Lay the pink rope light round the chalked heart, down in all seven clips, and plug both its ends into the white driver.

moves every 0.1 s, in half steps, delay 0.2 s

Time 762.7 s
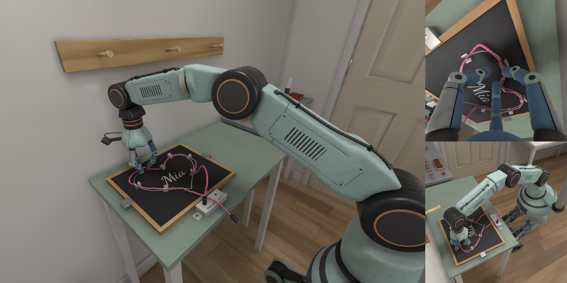C530 R440608397502600500520500598025t500480646i517510646m482510647e516536359

R492506510502500503500
hold
R500498500
R499502498
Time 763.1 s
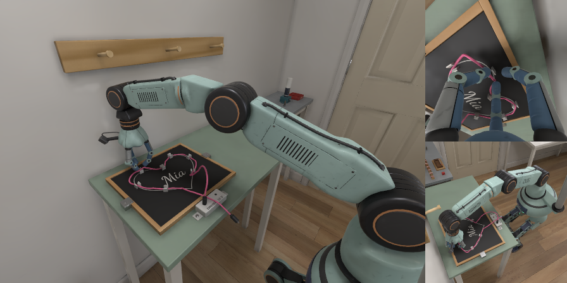C530 R438609399500600501520499598025t500480646i517510646m482510647e515541360

R502510496
R504518495
R502520496
R502520499m500499500
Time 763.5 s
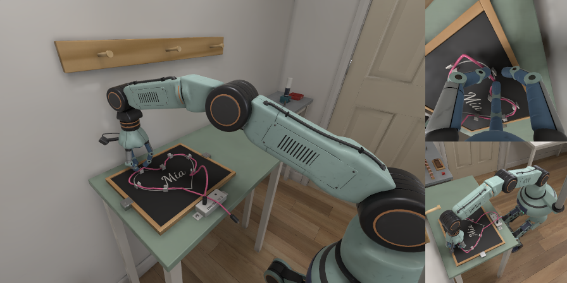C530 R438611399500600501520499598024t500481646i517510646m483511647e515540360

R500520500
R501520502t500498502m499498500
Rt500497502
Rm499497500
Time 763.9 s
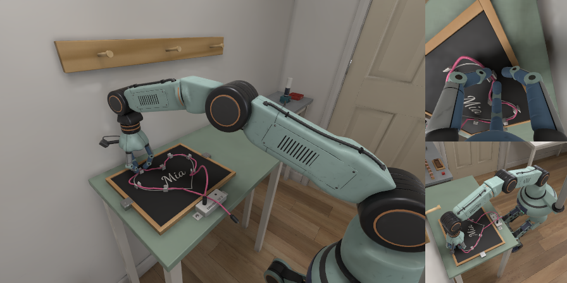C530 R438613399500600501520499598024t500481646i517510646m484512647e515541360

Rm499496500
hold
R502508499t500497502
R502494499m499496500
R501476497
R504450495t500499500m499497500
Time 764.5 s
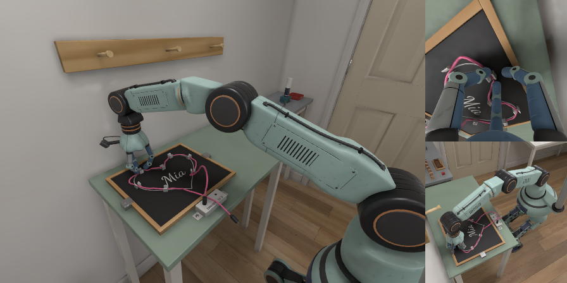C530 R438612399500600501520499598024t500479647i517510646m483510647e515541360

R507436493t500501499m500501500
R504454495m501502500
Rt500501499
R500500500
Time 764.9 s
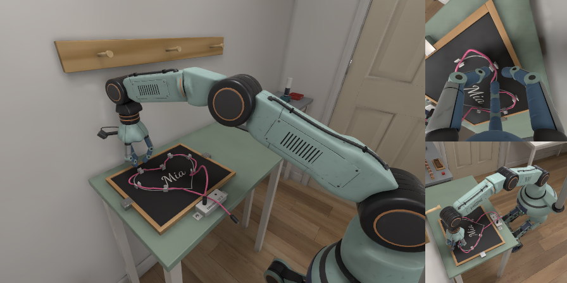C530 R439602397500600501520499598024t500479647i517510646m482509647e516536359

hold
hold
hold
B497504500
B492510500
